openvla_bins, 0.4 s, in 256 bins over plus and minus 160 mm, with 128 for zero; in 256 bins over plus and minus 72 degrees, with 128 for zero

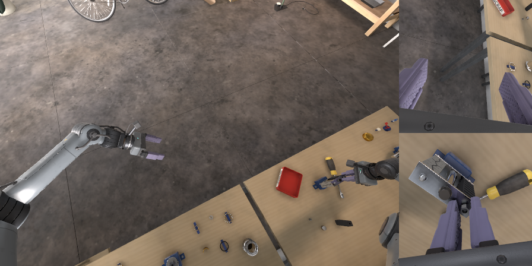R 722 216 801, 0 40 92, 25 -89 39, 16. L -183 69 745, 80 24 54, 28 66 -70, 94. Base. Camera 971, 0 -40 -92

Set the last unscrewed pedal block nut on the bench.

128 127 129 128 162 206 44 128 128 128 128 128 128 255 128 128 128
